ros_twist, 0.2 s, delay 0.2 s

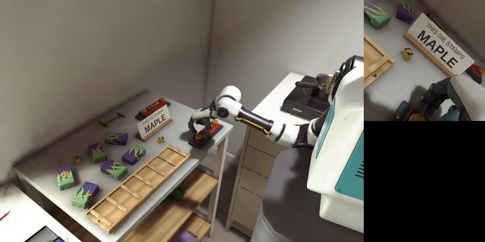R 461 -354 912, -2 1 -100, 100 -7 -2, 29, tips 15 25 124, 24 69 125, 6 69 125, -10 40 66, -22 39 59. Base. Camera 144 562 1654, 33 -75 -58, -90 -43 4

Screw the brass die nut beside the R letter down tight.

twist: {linear: {x: 0.001, y: -0.003, z: -0.004}, angular: {x: 0.00, y: 0.02, z: 1.82}}
gripper: {position: 0.029}
thumb: {thumb_x: 0.000, thumb_y: 0.000, thumb_z: 0.000}
index: {index_x: 0.000, index_y: 0.000, index_z: 0.000}
middle: {middle_x: 0.000, middle_y: 0.000, middle_z: 0.000}
ring: {ring_x: 0.000, ring_y: 0.000, ring_z: 0.000}
little: {little_x: 0.000, little_y: 0.000, little_z: 0.000}
cmd_vel: {linear: {x: 0.000, y: 0.000}, angular: {z: 0.00}}
